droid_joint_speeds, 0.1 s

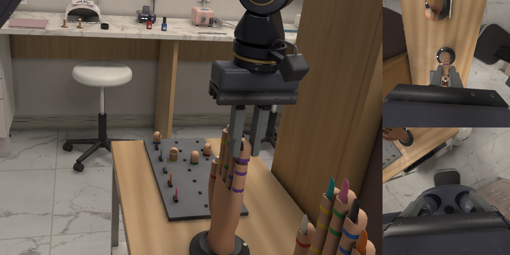R joints -39 15 22 78 -16 106 59, 286 -3 444, 0 0 -100, 0 -100 0, 110. L joints -3 35 3 72 -22 76 -55, 554 226 223, 1 0 -100, -92 -40 -1, 18. Torso joints 507. Camera 552 -333 493, -12 90 -41, 98 18 9

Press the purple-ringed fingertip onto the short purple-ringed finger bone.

[0.00, 0.00, 0.00, -0.01, 0.00, 0.00, 0.00, 0.00, 0.02, 0.04, -0.01, 0.06, -0.01, -0.10, 0.01, 1.00, -0.001]
